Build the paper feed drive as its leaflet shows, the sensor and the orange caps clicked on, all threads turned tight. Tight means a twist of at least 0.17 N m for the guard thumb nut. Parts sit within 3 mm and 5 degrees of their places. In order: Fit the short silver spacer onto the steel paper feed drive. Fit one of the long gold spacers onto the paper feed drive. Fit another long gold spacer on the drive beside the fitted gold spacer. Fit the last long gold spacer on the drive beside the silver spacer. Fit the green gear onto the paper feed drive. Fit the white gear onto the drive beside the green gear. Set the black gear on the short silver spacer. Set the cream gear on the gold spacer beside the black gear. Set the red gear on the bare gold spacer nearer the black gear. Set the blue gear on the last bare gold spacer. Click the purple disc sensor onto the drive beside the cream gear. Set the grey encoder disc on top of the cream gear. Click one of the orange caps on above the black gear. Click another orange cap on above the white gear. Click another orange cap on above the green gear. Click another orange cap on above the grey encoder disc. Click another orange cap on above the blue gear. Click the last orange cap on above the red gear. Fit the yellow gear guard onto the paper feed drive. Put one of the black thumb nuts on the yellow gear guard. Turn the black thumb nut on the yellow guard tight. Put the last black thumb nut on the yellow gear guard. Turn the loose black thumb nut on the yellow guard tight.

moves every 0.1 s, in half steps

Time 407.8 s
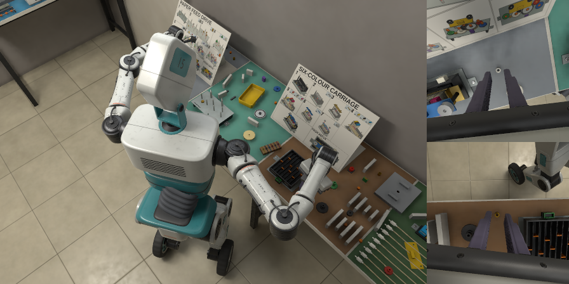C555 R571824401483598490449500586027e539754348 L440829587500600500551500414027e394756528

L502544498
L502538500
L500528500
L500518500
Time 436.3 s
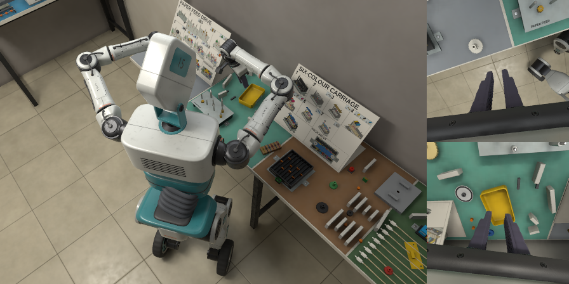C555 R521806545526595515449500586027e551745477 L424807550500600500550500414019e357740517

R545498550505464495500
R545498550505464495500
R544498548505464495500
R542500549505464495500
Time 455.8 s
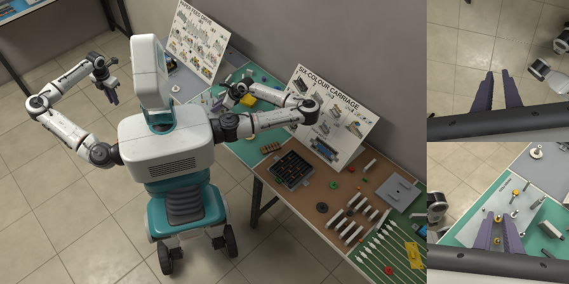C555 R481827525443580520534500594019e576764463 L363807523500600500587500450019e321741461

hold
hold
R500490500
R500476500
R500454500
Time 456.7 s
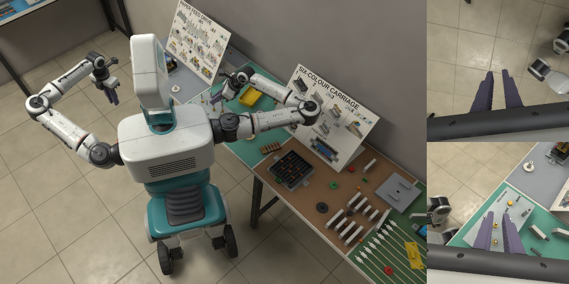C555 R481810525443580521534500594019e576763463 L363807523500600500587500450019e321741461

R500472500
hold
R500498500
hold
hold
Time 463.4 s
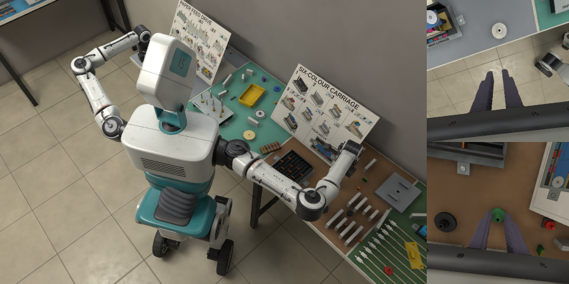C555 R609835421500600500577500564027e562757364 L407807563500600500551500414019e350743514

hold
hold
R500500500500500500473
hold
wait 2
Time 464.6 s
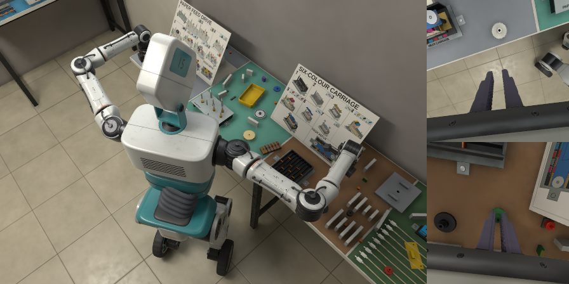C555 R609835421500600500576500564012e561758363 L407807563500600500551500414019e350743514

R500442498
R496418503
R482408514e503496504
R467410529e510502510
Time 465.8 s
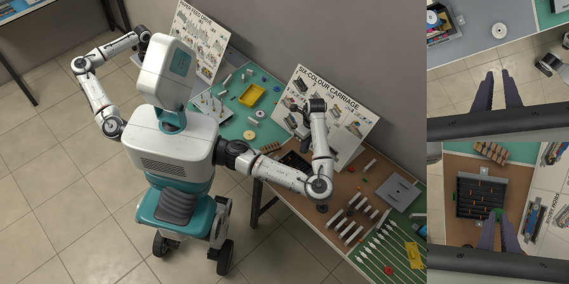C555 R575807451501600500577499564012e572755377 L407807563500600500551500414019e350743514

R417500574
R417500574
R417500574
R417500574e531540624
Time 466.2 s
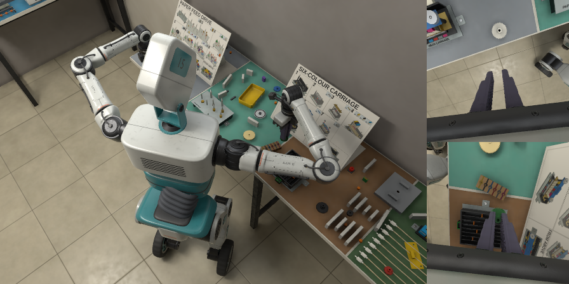C555 R559807465501600500576500564012e581762400 L407807563500600500551500414019e350743514

R417500574e516530631
R417500574e503524634
R417500574e494506622
R417500574e484482613
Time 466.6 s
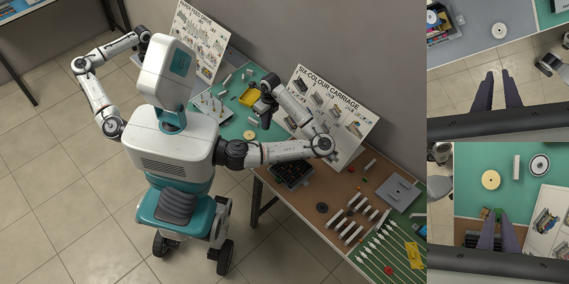C555 R540807481501600500576500564012e582767429 L407808563500600500551500414019e350743514

R417500574e476464603 Le500500500
R417500574e466454597
R417500574e459458592
R417500572
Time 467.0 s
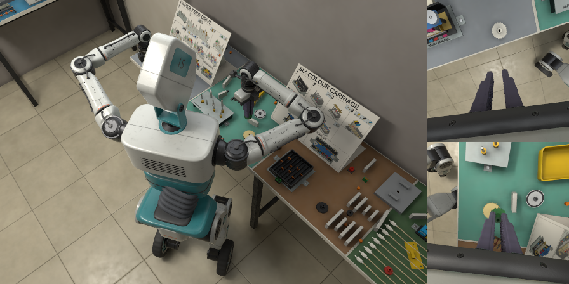C555 R520807499501600499577500564012e574758453 L407807563500600500551500414019e350743514

R415500574e444476587
R417500574e440470577
R417500574e431478575
R417500574e425488572
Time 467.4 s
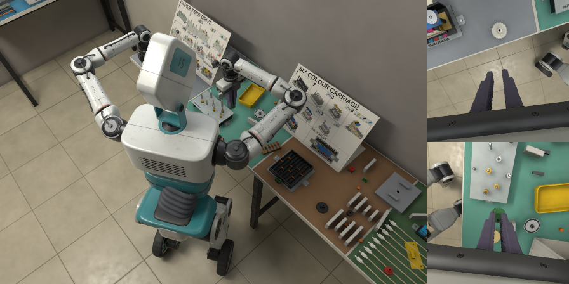C555 R504807513501600499577500564012e560753471 L407807563500600500551500414019e350743514

R417500576
R417502576
R417502574
R417502574
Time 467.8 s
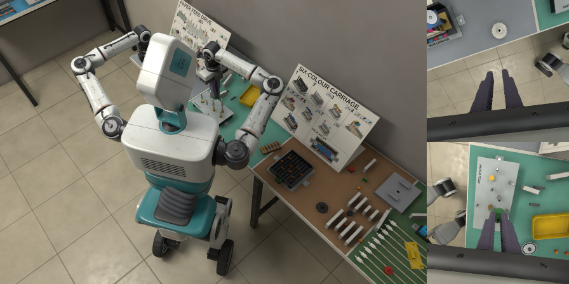C555 R483807531501600499577500564012e540751485 L407807563500600500551500414019e350743514

R422504571
R433506562
R452510544
R473512528
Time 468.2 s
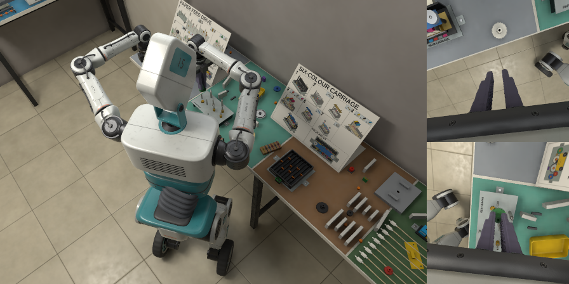C555 R468808543501600499577499564012e520751492 L407807563500600500551500414019e350743514

R491510514
R499504504500500502500
hold
hold
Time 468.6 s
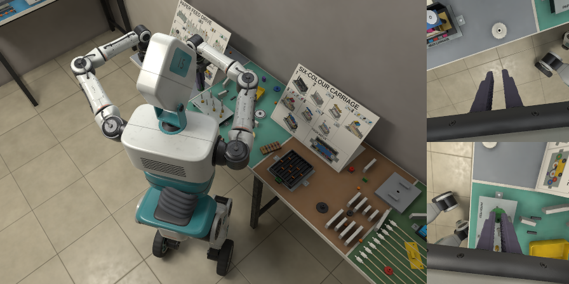C555 R467809545500600500577500564012e519752492 L407807563500600500551500414019e350743514

R500512498
R499526496
R500530498
R500528500
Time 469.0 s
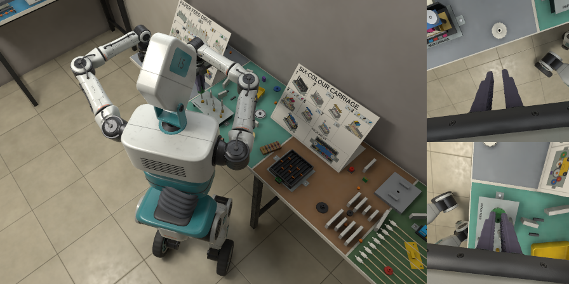C555 R467814545500600500577500564012e520754493 L407807563500600500551500414019e350743514

R500522500
R500516500
R500512500
R500510500
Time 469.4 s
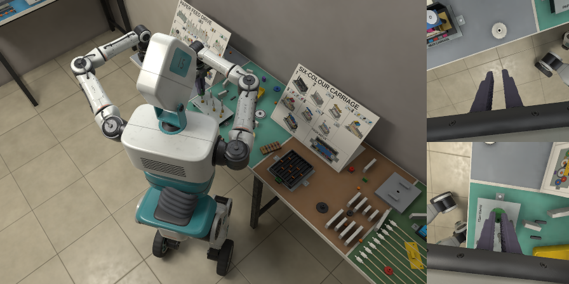C555 R467817545500600500577500564012e520756493 L407807563500600500551500414019e350743514

hold
hold
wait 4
R498500498
hold
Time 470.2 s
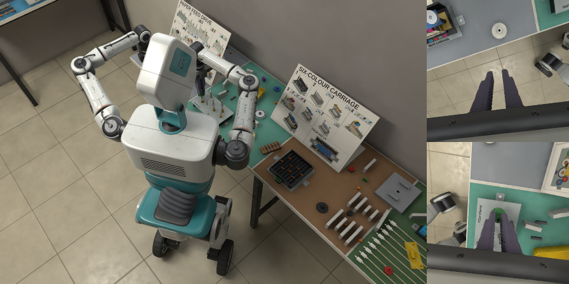C555 R466818545500600500577500564012e520757493 L407807563500600500551500414019e350743514

hold
R500512500
R500522500
R500530500
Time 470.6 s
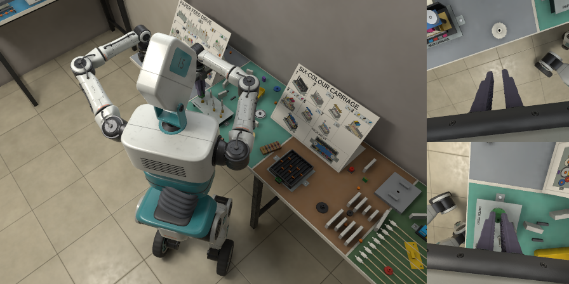C555 R466821545500600500577500564012e520758493 L407807563500600500551500414019e350743514

R500532500
R500528500
R498518500500500502510
R498506500500500502507
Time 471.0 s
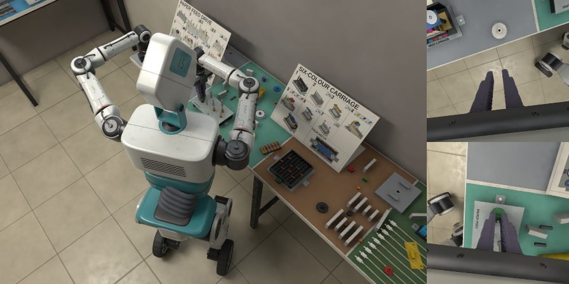C555 R466827545500600500577500564012e521761493 L407807563500600500551500414019e350743514

hold
R500500500
hold
hold
R502488500 L511500502
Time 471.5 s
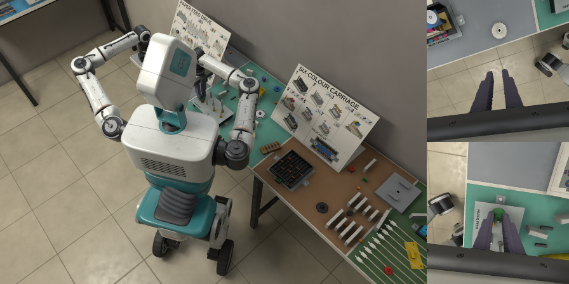C555 R466827545500600500577500564019e521761493 L407807563500600500551500414019e350743514

R504472497 L524498505500500500508
R514450487 L543498512
R527436474500500500508 L561500518
R546442454 L578500521
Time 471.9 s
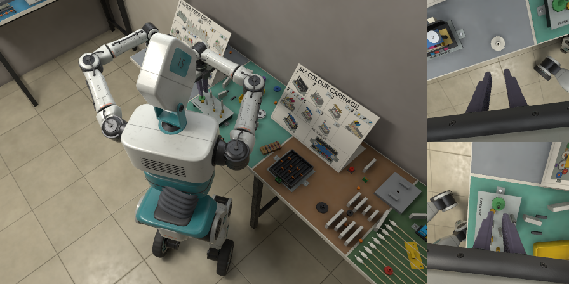C555 R469817542500600501577500564019e525756491 L416807566500600500551500414027e358743518

R563460438 L586500523
R574480430 L591504525
R575494426 L591512525e587500519
R576500423 L582530522502502500500
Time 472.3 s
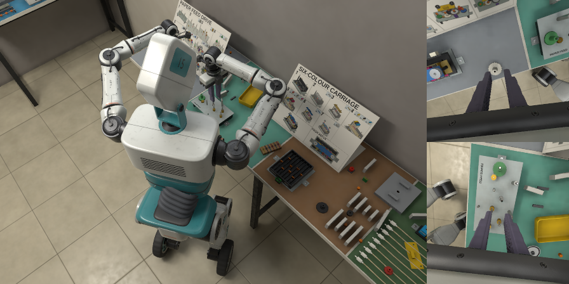C555 R487811525499600501577500564027e545754483 L438809572500600499550500414027e377743524

R576502423 L569548521
R576502423 L548562515
R577502425 L526562507
R577502425 L511548504
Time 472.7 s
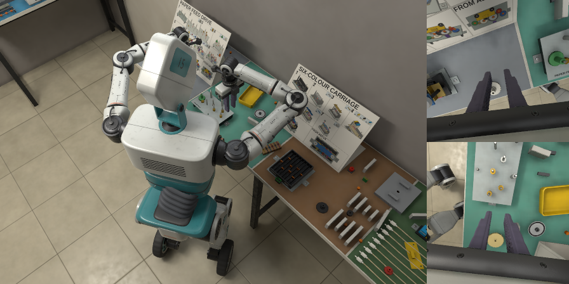C555 R504811509499600501577500564027e563755468 L447822574499600499550500413027e389749527

R576502423 L504530501
R576500423
R576500423498500498500 L500504500
R574502424e543506398
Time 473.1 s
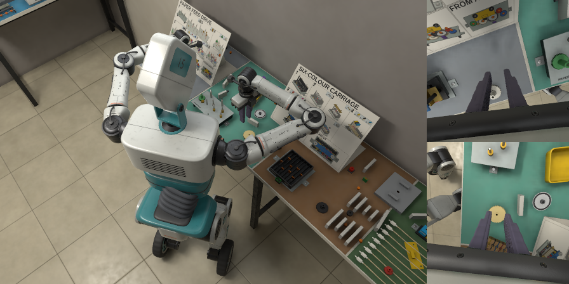C555 R518811494500600501577500564027e577758448 L448825574500600500550500413027e389751527

R574502422e535504389
R574500420
R571500418
R569502419
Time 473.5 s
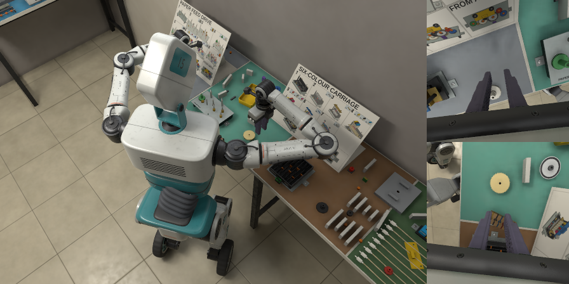C555 R535811477500600501577500564027e583760421 L448825574500600500550500413027e389751527

R567502417
R565500416
R564500414
R562500412e456520382
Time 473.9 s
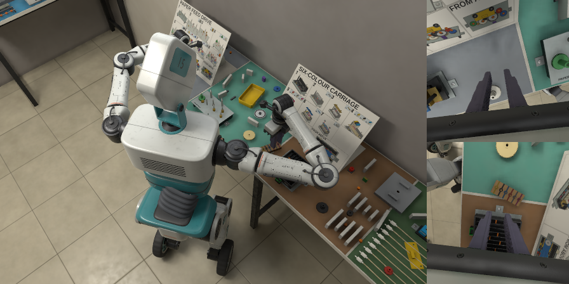C555 R551811456499600501577500564027e579763391 L448825574500600500550500413027e389751527

R560500412e447524390 Le500494498
R558500413e437512392
R558502413e426486397
R559502410e418466406 Le500500500
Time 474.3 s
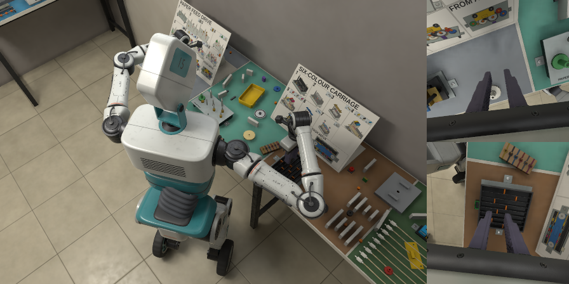C555 R564811436499600501577500564027e565765366 L448824574500600500550500413027e389751527

R562498412e415458421
R562498412e422472438
R560498412e436496456
R560500412498500498500
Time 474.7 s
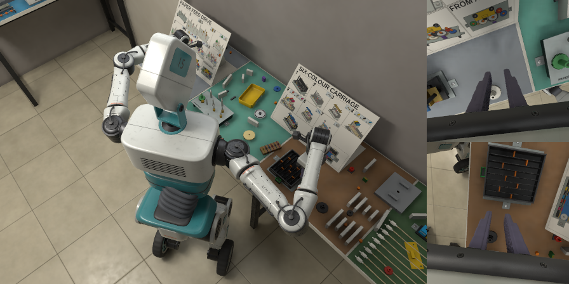C555 R577811417499600501577500564027e547760352 L448825574500600500550500413027e389751527

R560504412
R558514413
R555526418
R545546438e480520490 Le500500500
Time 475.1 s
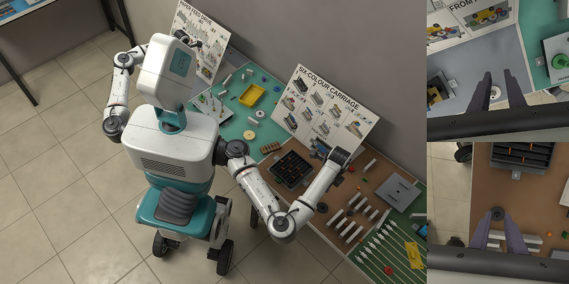C555 R590815398499600500577500564027e538761347 L448825574500600500550500413027e389751527

R531560459e488526492
R516554480 L500500500
R505536493
R500516500
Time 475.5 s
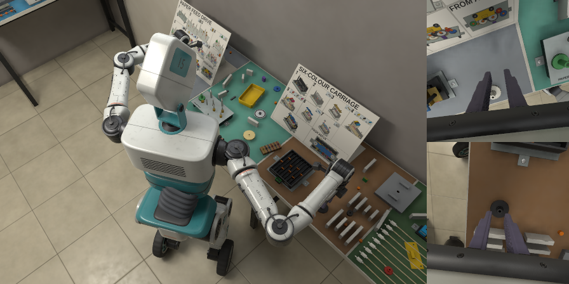C555 R593825394500600500577500564027e536765346 L448825574500600500550500413027e389751527

R500504502
hold
hold
L487500498
L473502495
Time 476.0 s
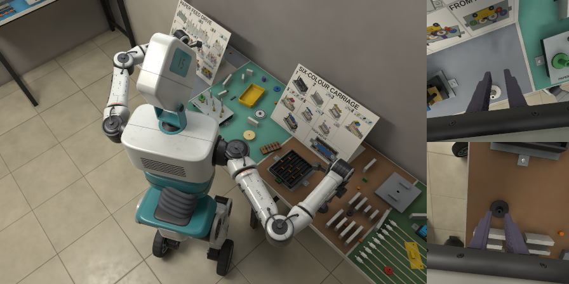C555 R593825394500600500577500564027e536765346 L447825574500600500550500413027e388751527

L456504493
L445506489
L440508488
L443512489e445494489
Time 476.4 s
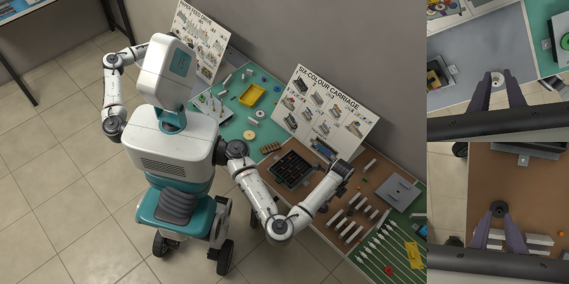C555 R593825394500600500577500564027e536765346 L437826572500600500550500413027e376751526

L462528491
L483542495
L494540499
L498526500
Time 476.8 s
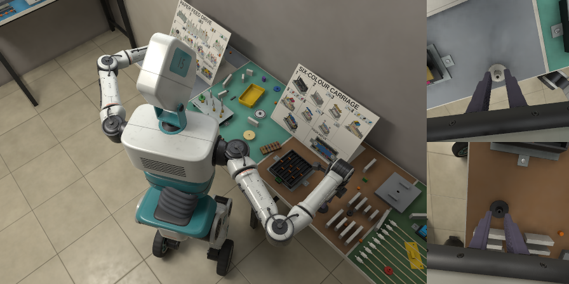C555 R593825394500600500577500564027e536765346 L430833571500600500550500413027e371753525

L500512500
hold
L500500500
L500500500500500500473
hold
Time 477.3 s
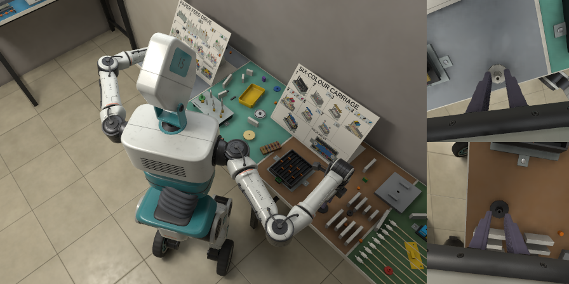C555 R593825394500600500577500564027e536765346 L430835571500600500550500413026e371754526

hold
hold
hold
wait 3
L500488500
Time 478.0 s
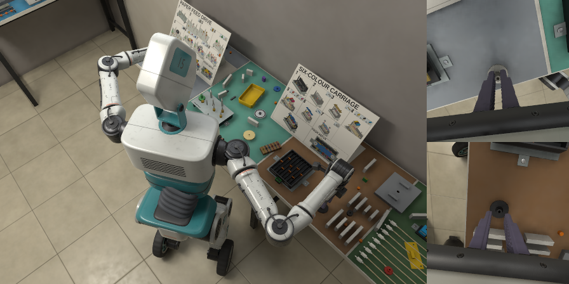C555 R593825394500600500577500564027e536765346 L430835571500600500550500413012e371754526

L500472500
L500448500
L502428498
L512412489e504456491
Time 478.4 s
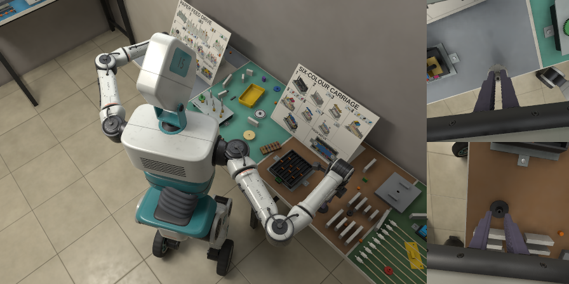C555 R593825394500600500577500564027e536765346 L430822570500600500550500413012e371750525

L524410479
L545426462
L563450447
L571472439
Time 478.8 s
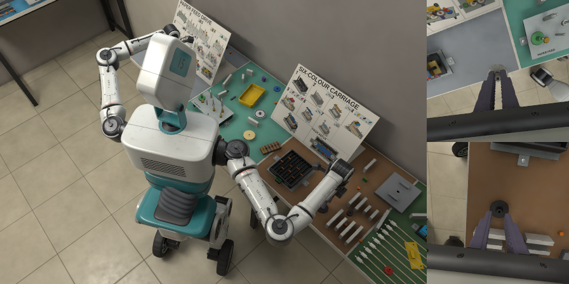C555 R593825394500600500577500564027e536765346 L441807561500600500550501413012e375741524

L576488434e541480500
L578498433e549482500
L578502433e551488500
L578504431e553494500
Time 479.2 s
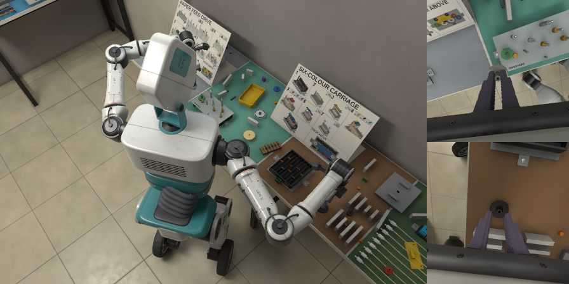C555 R593825394500600500577500564027e536765346 L457807548499600500550501413012e386738524

L576508434e556494497
L568520443
L556530454
L533530471
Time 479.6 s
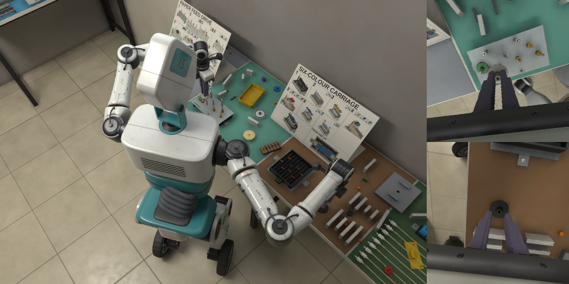C555 R593825394500600500577500564027e536765346 L472812535499600500550500413012e398738523

L514526489
L504516497
hold
hold
hold
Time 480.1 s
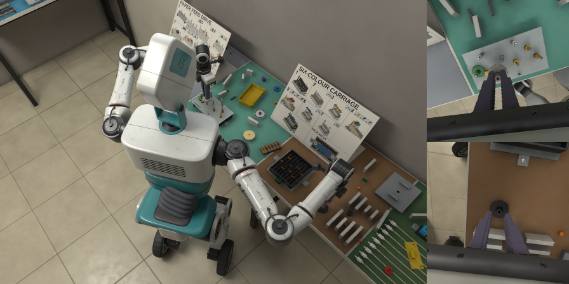C555 R593825394500600500577500564027e536765346 L473814534500600500550500413012e399740524

hold
L498502502
L497506505
L496510503
L498512500
